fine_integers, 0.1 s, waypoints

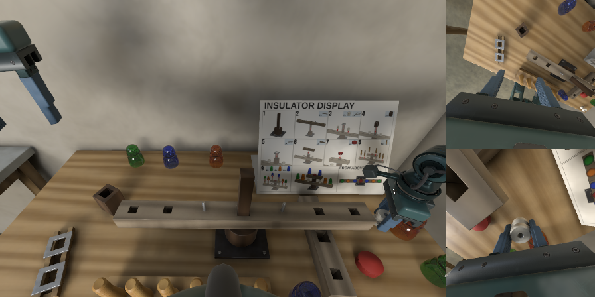R 384 -416 63, 1 0 -100, 92 -39 1, 35. L 368 301 379, 0 0 -100, 25 -97 0, 66. Base. Head 0 40. Camera 114 0 533, 76 0 -64, 0 -100 0
38379,-41577,6256,26106,17343,189,3534,36843,30144,37895,31113,4016,-37,6582,0,0,0,3,6999

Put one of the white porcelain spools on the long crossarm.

38413,-41488,15636,25018,18954,124,3147,36826,30108,37856,31099,4161,-48,6582,3,25,-1,32,7017
